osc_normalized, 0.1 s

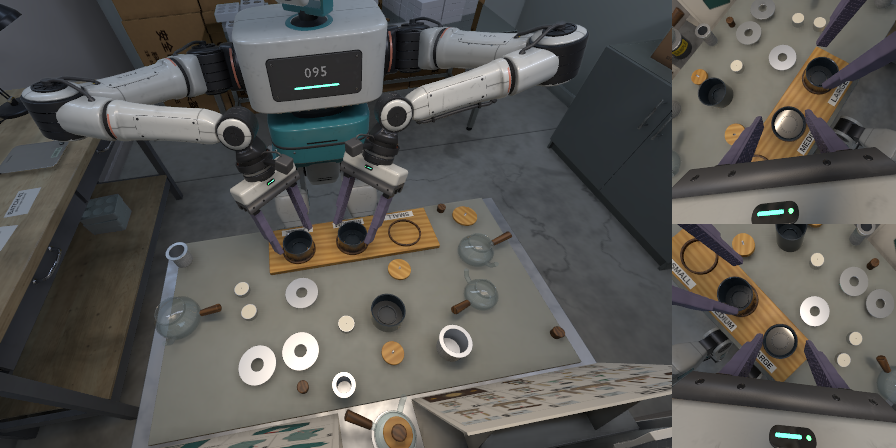R 399 -99 85, 25 21 -95, 64 -77 0, 78. L 401 41 87, 31 -33 -89, -73 -68 0, 78. Base. Camera 815 -30 648, -61 5 -79, 13 99 -4

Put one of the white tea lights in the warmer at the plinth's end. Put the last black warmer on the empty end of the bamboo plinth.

[0.058, -0.087, 0.007, -0.035, 0.038, -0.074, -0.22, 0.113, 0.022, 0.014, 0.037, 0.031, 0.053, -0.22, 0.000, 0.000, 0.000]
